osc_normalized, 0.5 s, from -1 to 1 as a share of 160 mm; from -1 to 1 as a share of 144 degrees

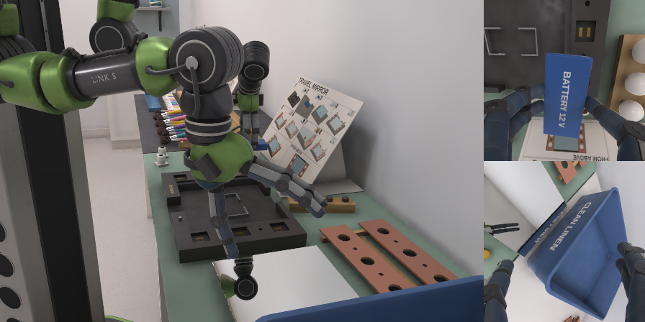R 513 -220 223, 64 0 -76, 76 0 64, 126, tips 0 -75 146, 12 74 147, -12 74 147. L 309 338 141, 3 -6 -100, -49 87 -6, 44, tips 0 31 145, 12 -30 147, -12 -30 147. Base. Camera 615 -682 505, -28 89 -37, 95 31 3

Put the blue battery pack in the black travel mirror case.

[0.000, 0.000, 0.000, 0.000, 0.000, 0.000, -1.00, 0.000, 0.000, 0.000, 0.000, 0.000, 0.000, 0.000, 0.000, 0.000, 0.227, -0.433, -0.135, 0.000, 0.001, -0.293, 0.53, 0.000, 0.000, 0.000, 0.000, 0.000, 0.000, 0.000, 0.000, 0.000, 0.000, 0.000, 0.000]
